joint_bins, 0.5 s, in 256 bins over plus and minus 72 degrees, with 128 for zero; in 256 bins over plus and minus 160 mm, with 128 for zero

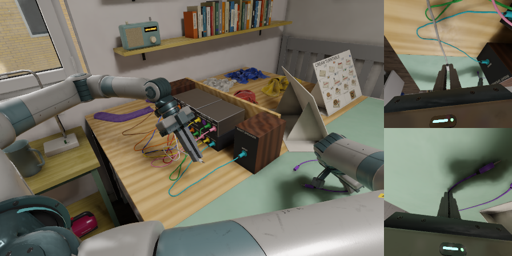R joints 98 53 -123 81 59 -54 84, 770 -562 29, 47 -36 -81, 61 79 0, 2. L joints 87 23 -86 106 95 -60 -14, 543 -104 140, -5 -57 -82, 100 -9 1, 10. Torso joints 669. Base. Camera 98 -420 595, 69 50 -53, 56 -83 -7

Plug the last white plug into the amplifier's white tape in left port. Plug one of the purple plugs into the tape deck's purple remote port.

131 148 129 153 118 123 128 0 133 153 125 147 112 130 163 1 125 128 128 128
